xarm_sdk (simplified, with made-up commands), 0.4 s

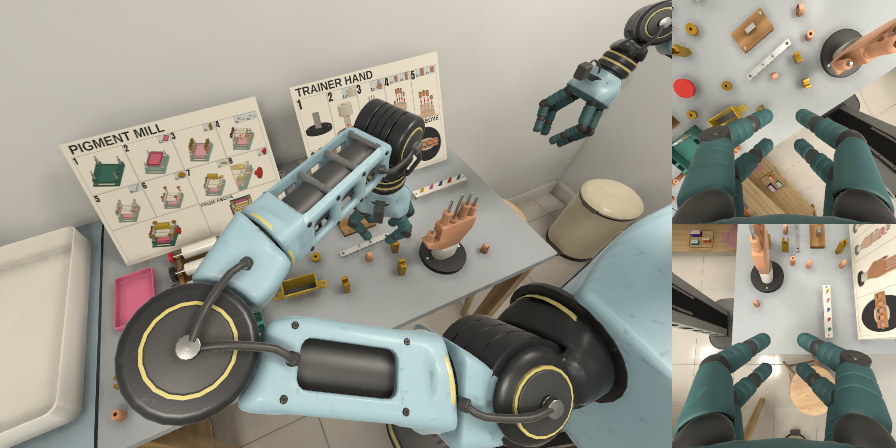R 404 -242 237, 1 50 -87, 100 -2 0, 26, tips 18 -21 131, 19 21 131, -19 21 131, -19 -21 131. L 357 196 212, 8 -8 -99, -62 -79 1, 22, tips 19 19 131, 19 -19 131, -19 -20 131, -19 19 131. Base. Camera 60 401 676, 57 -23 -79, -41 -91 -3
right.set_servo_cartesian([403.5, -242.0, 237.0, -180.0, -30.0, 88.8])
right.set_gripper_position(200)
right.move_thumb(18.4, -21.3, 131.2)
right.move_index(18.6, 21.2, 130.8)
right.move_middle(-18.6, 21.3, 131.1)
right.move_ring(-18.6, -21.2, 131.1)
left.set_servo_cartesian([357.1, 196.1, 211.9, 179.3, -6.7, -38.0])
left.set_gripper_position(169)
left.move_thumb(18.6, 19.4, 131.2)
left.move_index(18.6, -19.1, 130.9)
left.move_middle(-18.6, -19.8, 131.4)
left.move_ring(-18.6, 19.3, 130.9)
base.move(0.0, 0.0, 0.0)

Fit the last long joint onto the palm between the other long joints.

right.set_servo_cartesian([403.5, -241.8, 237.0, -180.0, -29.9, 88.8])
right.move_thumb(18.4, -21.2, 131.4)
right.move_index(18.6, 21.3, 130.8)
right.move_middle(-18.6, 21.1, 131.2)
right.move_ring(-18.6, -21.4, 131.2)
left.set_servo_cartesian([357.6, 307.3, 184.6, 180.2, -1.9, -9.6])
left.set_gripper_position(173)
left.move_thumb(18.6, 19.5, 131.3)
left.move_index(18.6, -19.8, 131.1)
left.move_middle(-18.6, -20.1, 131.2)
left.move_ring(-18.6, 19.2, 131.2)
base.move(0.1, -0.1, 0.0)
